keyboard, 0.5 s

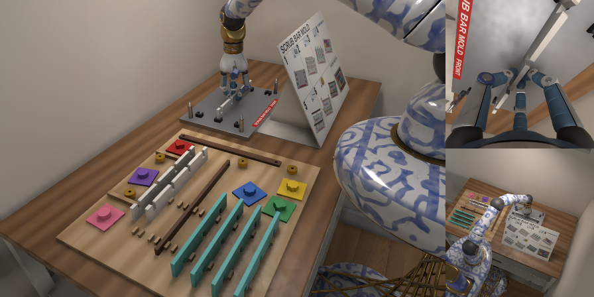R 31 474 950, 3 100 -1, -88 3 47, 2, tips 0 -12 146, 5 6 145, -5 6 146. Base. Camera 522, -1 59 81, 100 2 0

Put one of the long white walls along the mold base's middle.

> x2 thumb 0 -27 19 index 28 19 28 middle -29 19 30
